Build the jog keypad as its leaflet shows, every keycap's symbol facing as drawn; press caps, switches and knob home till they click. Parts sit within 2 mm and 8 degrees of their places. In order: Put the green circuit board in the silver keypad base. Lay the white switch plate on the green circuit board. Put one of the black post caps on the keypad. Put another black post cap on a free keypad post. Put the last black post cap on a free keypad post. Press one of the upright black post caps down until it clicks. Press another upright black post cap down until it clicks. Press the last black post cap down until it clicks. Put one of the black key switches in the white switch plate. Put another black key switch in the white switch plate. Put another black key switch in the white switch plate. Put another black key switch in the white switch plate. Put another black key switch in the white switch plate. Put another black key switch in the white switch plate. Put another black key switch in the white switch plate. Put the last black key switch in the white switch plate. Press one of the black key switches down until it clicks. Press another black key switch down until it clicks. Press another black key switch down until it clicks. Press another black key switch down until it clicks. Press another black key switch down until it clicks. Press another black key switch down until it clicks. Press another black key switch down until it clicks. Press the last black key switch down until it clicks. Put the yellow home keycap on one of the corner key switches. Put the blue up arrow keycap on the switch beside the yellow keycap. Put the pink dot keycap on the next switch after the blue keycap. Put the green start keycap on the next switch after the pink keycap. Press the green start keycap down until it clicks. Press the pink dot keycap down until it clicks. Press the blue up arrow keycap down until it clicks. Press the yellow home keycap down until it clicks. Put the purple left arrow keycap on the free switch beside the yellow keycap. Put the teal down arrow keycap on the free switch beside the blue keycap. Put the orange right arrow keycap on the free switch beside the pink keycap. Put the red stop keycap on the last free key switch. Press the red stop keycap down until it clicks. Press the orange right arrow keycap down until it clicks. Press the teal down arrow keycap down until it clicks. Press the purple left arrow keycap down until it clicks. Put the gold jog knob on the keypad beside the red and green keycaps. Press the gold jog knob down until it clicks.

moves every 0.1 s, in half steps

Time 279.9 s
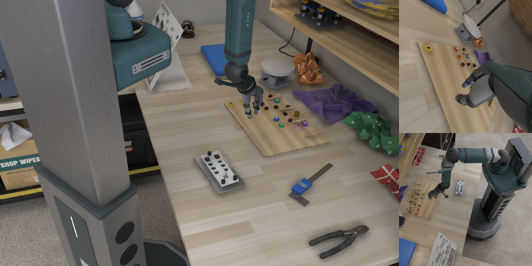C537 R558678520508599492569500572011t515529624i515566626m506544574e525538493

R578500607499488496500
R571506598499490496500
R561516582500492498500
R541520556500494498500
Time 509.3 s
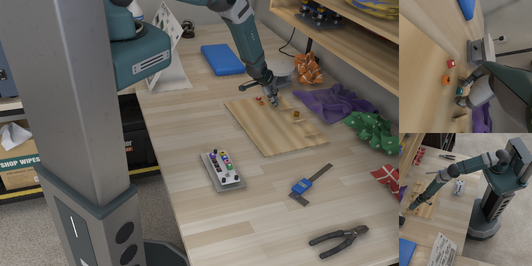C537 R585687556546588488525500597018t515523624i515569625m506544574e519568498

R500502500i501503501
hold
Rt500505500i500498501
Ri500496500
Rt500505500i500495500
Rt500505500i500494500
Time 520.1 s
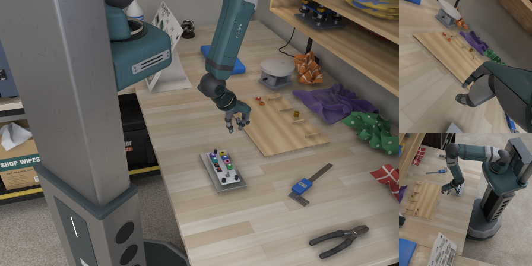C537 R539677496497600506590500544010t515529624i515565626m506544574e531538485

R567500622504488501500
R566500620502490501500
R566500618502492501500
R568500617502492501500
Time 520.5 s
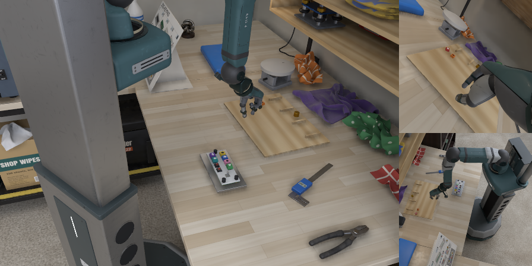C537 R554677520495600507586501551010t515529624i515565626m506544574e526537493

R566502618504494501500
R568502619504494501500
R562508608
R551518590
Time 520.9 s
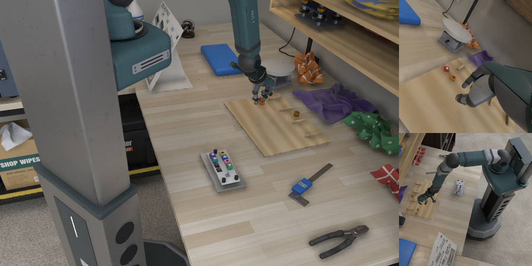C537 R567678544493599509584501555010t515529624i515565626m506544574e522545497

R536520561502498500500
R517512527
hold
R500500498
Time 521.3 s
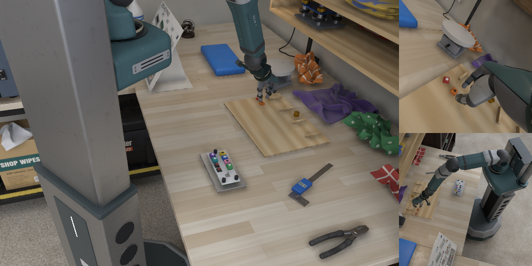C537 R572681552493599509583501555010t515529624i515565626m506544574e521552499

hold
R499508506t500494500i500506500
R498522517502498500500
R497530519i500505500
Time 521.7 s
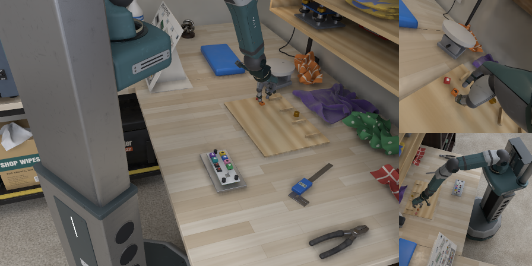C537 R572682553493599510583500556014t515527625i515567626m506544574e521555499

R499532511500498500500
R500522502
R500510500
hold
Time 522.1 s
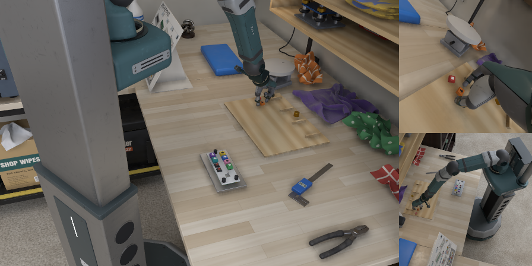C537 R572687555493599510583500556019t515523624i515570626m506544574e520560499

R500500500
hold
Rt500506500i500494500
hold
Ri500494500
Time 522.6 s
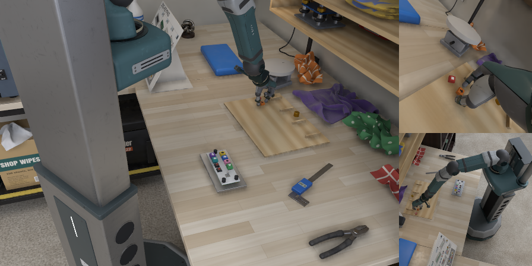C537 R572687555493599510583500556013t515527624i516567626m506544574e520560499

Rt500505500i500494500
Rt500504500i500494500
Rt500504500i500494500
Rt500504500i501494500
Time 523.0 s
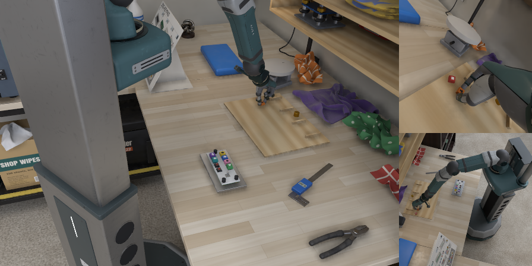C537 R572687555493599510583500556006t515532625i516560626m506544574e520560499

Rt500501499i500497499
Rt500504499i501495498m500500498
Rm500500497
R499500502497494497500t501507499i501495499
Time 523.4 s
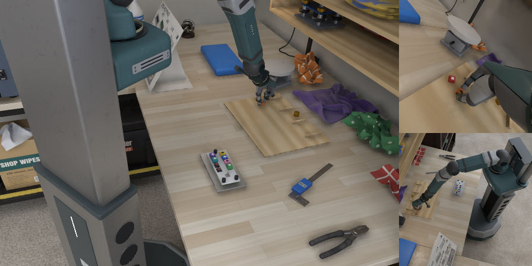C537 R572687555493599510583500556005t515531625i516558625m506544573e520560499

R499500502490482492500t500506499m500500497
R499500504485472487500
R497500505482466484500m500500497
R495502503482464484500
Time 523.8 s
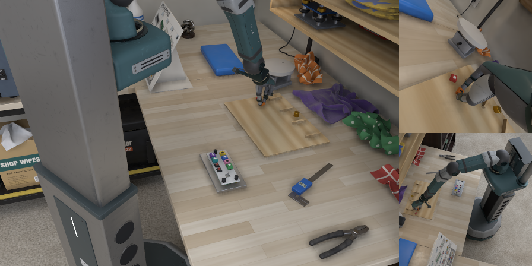C537 R572687555499600502574500567004t515532625i516559626m506544570e519560500

R495502503484466483500
R497502503488476486500
R498500500496488493500
hold
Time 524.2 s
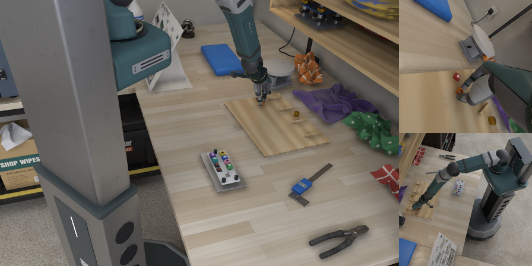C537 R571687555510599492558500581004t515532625i516559626m506544568e518560500

R500502500500500500500
hold
hold
R500498500t501503499i500497499
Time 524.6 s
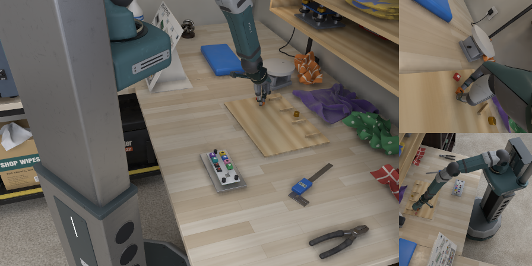C537 R571687555511599493558500581004t515532625i516559626m506544568e518560500

Rt501500500i500501500
R500498500t500498500i500502500
R500498500500502502500t500496500i500504500
R502500500506512507500t500490500i500511500m500500502
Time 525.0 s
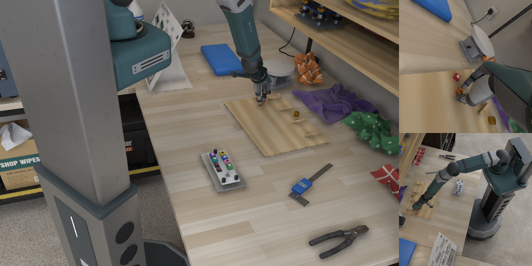C537 R571687555510599493559500581008t515529625i516561626m506544568e518560501

R503502497509520510500i499511500
R503502497506516509500t500495500m500500502
R502500500503508503500i499503499m500500502
Rm500500502
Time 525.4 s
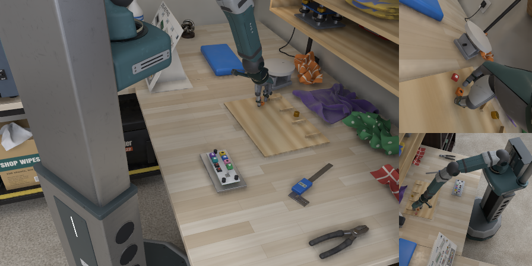C537 R571687555504600496566500575020t515523625i515571626m506544571e519560500

R500500500500500500500m500500502
Rt500507499i500495500m500500503
R500502500i500496500
R500504500t500506500i500496500
Rt500504500i500495500
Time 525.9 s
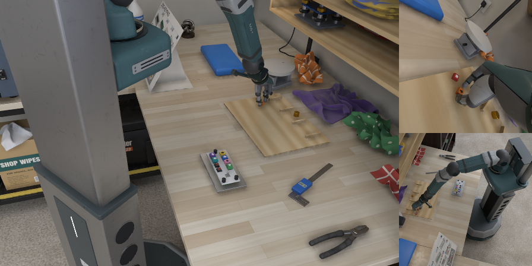C537 R571688555504600496566500575012t515529624i515567625m506544574e519561500

Rt500503500
Rt500504500i500495500
Rt500504500i501495500
Rt500504500i501495500
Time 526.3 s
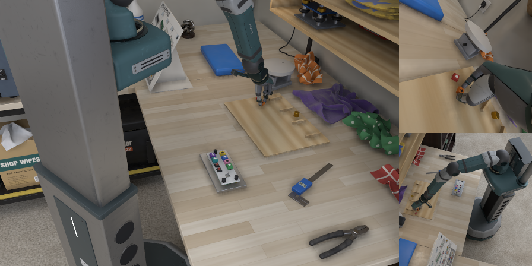C537 R572687555504600496566500575006t515532624i515563626m506544574e519561500

Rt500504500i501494500
Rt500501499i500497499
Rt500505498i500494498m500500499
R498496499t500509497i501490496m500500497
